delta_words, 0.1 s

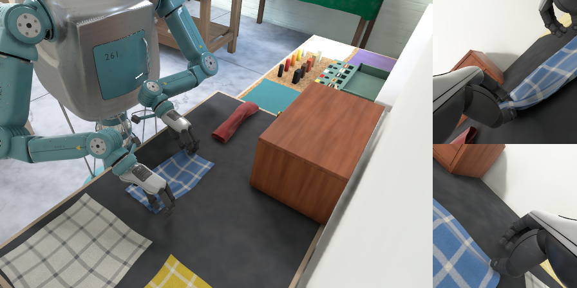R -101 664 482, 25 95 -16, 80 -30 -52, 27, tips 15 25 124, 21 67 126, 4 66 126. L -48 665 705, 36 89 -29, -69 46 56, 7, tips 15 -35 124, 21 -54 125, 4 -58 125. Base. Camera 687, 4 67 74, 100 -6 0

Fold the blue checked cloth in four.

R up 4 tipaway 0 close 1t500501501i500500500m500500500 L right 1 up 1 near 1 open 19t499508500i500487500m500491500
